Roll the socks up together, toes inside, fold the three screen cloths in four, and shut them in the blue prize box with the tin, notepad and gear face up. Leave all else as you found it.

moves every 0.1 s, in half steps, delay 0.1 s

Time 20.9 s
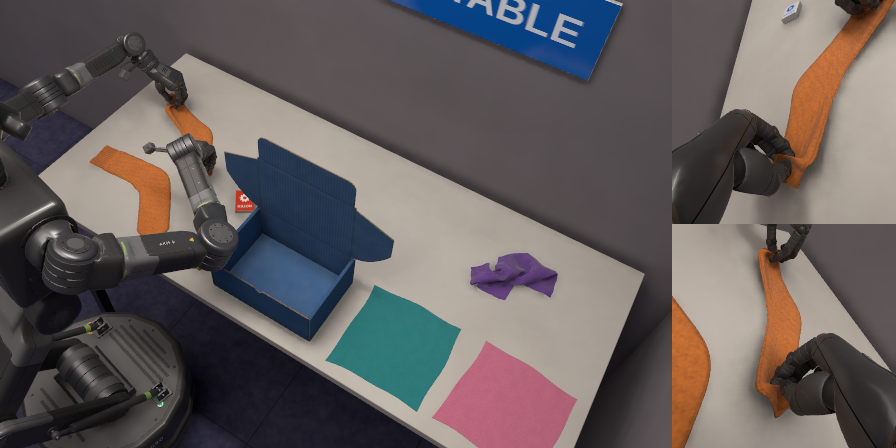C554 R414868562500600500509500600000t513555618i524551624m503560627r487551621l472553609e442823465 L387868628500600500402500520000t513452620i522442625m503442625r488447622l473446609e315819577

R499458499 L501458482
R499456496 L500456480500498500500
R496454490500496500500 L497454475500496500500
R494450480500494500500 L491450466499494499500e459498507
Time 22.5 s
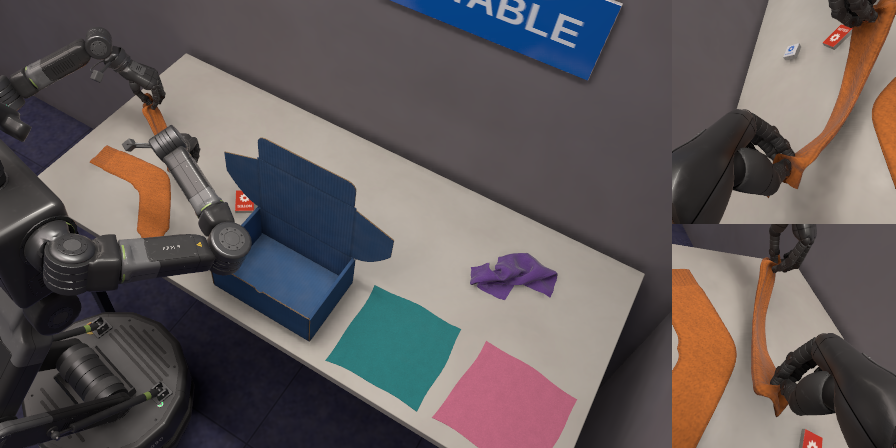C554 R408846543500600500497500600000t513555618i524551624m504560627r487550621l472552609e452814454 L377846600500600500400500508000t513452620i522442625m503442625r488447622l473446609e286821577

R494498472500496500500 L486496466499496501500
R494498472500496500500 L484496467499496501500
R494498472500496500500 L484498467500494500500
R493498473500494500500 L486498469
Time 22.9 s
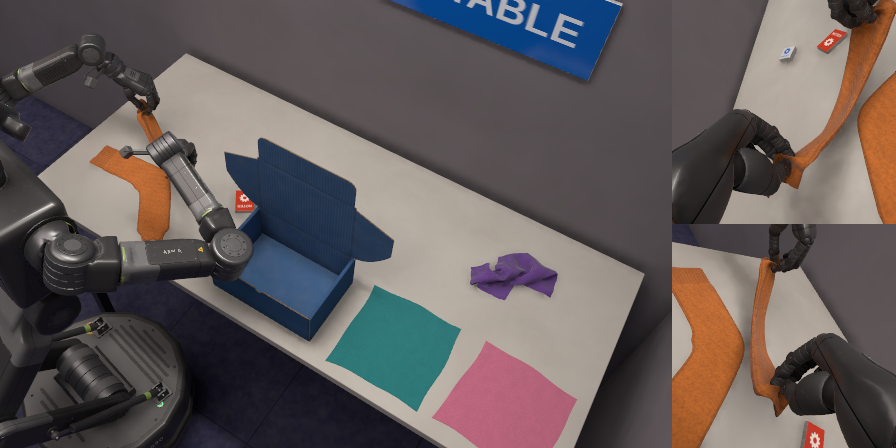C554 R406846538500600500494500600000t513555618i524551624m504560627r487550621l472552609e453814450 L374845594500600500400500504000t513452620i522442625m503442625r488447622l473446609e280821576

R494498472 L487498467500496500500
R496498473500496500500 L486496469500496500500
R496498473500496500500 L484498470500496500500
R497498480 L490498479
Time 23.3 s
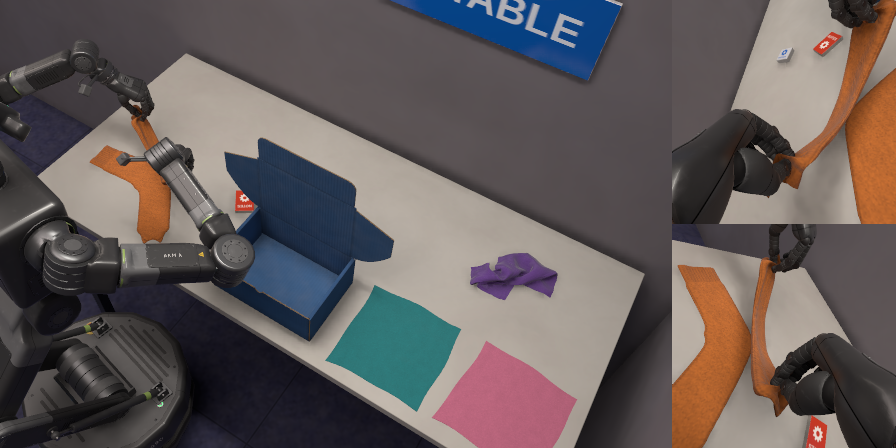C554 R405846532500600500491500600000t513555618i524551624m504560627r487550621l472552609e454814446 L371845588500600500400500502000t513452620i522442625m503442625r488447622l473446609e276821574

L496498487
hold
R500498497
hold
